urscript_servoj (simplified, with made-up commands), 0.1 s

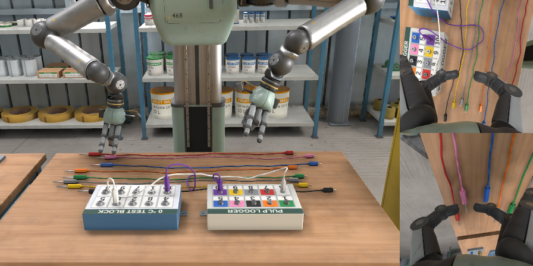R joints -9 69 -46 135 -59 -61 126, 193 -307 63, 10 -11 -99, 100 1 9, 24, tips 0 -22 129, 23 102 129, 0 20 130, -23 102 129. L joints 86 68 -118 134 -39 -14 147, 364 168 187, 13 -45 -89, -99 -10 -9, 25, tips 0 22 129, 23 -102 129, 0 -21 131, -23 -101 131. Torso joints 881. Base. Camera 1563 67 671, -92 -3 -38, -3 100 -2
right: servoj([-0.1607, 1.2049, -0.8037, 2.3550, -1.0369, -1.0729, 2.2060])
right: rq_move(206)
right: set_thumb([0.000, -0.022, 0.129])
right: set_index([0.023, 0.102, 0.129])
right: set_middle([0.000, 0.020, 0.130])
right: set_ring([-0.023, 0.102, 0.129])
left: servoj([1.5048, 1.1916, -2.0582, 2.3310, -0.6853, -0.2403, 2.5613])
left: rq_move(205)
left: set_thumb([0.000, 0.022, 0.129])
left: set_index([0.023, -0.102, 0.129])
left: set_middle([0.000, -0.021, 0.131])
left: set_ring([-0.023, -0.101, 0.131])
set_torso([0.881])
set_base([0.000, 0.000, 0.0000])

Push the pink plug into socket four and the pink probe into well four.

right: servoj([-0.1694, 1.2054, -0.8077, 2.3452, -0.9984, -1.0747, 2.1713])
right: set_thumb([0.000, -0.023, 0.129])
right: set_index([0.023, 0.102, 0.130])
right: set_ring([-0.023, 0.102, 0.130])
left: servoj([1.5308, 1.3102, -2.1043, 2.3897, -0.7658, -0.2805, 2.4940])
left: rq_move(204)
left: set_index([0.023, -0.103, 0.130])
left: set_ring([-0.023, -0.103, 0.129])
